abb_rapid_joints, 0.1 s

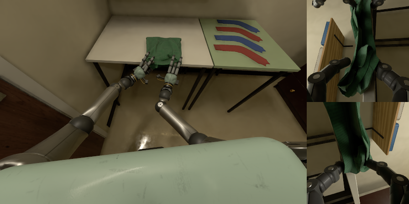R joints 15 2 -34 76 60 6 11, 697 -221 753, 88 -42 23, -24 4 97, 36, tips 0 -32 145, 23 102 130, 0 21 147, -23 99 132. L joints 37 13 -44 59 -18 30 18, 726 -69 755, 52 -84 16, 24 -4 -97, 35, tips 0 32 145, 23 -103 129, 0 -20 147, -23 -102 129. Torso joints 548. Base. Head -6 59. Camera 122 -7 1259, 51 -6 -86, -11 -99 0
T_ROB_R: MoveAbsJ [14.7,2.4,-34.2,76.3,59.8,6.4,11.4], vmax, fine, tool0;
T_ROB_R: g_MoveTo 35.7;
T_ROB_R: Set_thumb [0.0,-31.9,145.0];
T_ROB_R: Set_index [23.0,101.5,130.2];
T_ROB_R: Set_middle [0.0,21.5,147.0];
T_ROB_R: Set_ring [-23.0,98.9,132.5];
T_ROB_L: MoveAbsJ [37.4,12.8,-43.5,59.1,-18.3,29.8,18.5], vmax, fine, tool0;
T_ROB_L: g_MoveTo 34.6;
T_ROB_L: Set_thumb [0.0,32.4,145.3];
T_ROB_L: Set_index [23.0,-102.6,128.9];
T_ROB_L: Set_middle [0.0,-20.0,146.9];
T_ROB_L: Set_ring [-23.0,-102.1,129.3];
Set_torso [547.9];
Set_base [0.0,0.0,0.0];
Set_head [-6.3,58.8];

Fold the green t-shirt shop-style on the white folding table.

T_ROB_R: g_MoveTo 26.0;
T_ROB_R: Set_thumb [0.0,-26.9,145.0];
T_ROB_R: Set_index [23.0,102.9,129.3];
T_ROB_R: Set_middle [0.0,15.5,147.0];
T_ROB_R: Set_ring [-23.0,102.6,128.9];
T_ROB_L: g_MoveTo 24.0;
T_ROB_L: Set_thumb [0.0,26.3,145.3];
T_ROB_L: Set_index [23.0,-103.1,129.5];
T_ROB_L: Set_middle [0.0,-14.0,146.9];
T_ROB_L: Set_ring [-23.0,-102.4,129.1];
Set_base [-0.2,0.0,0.0];
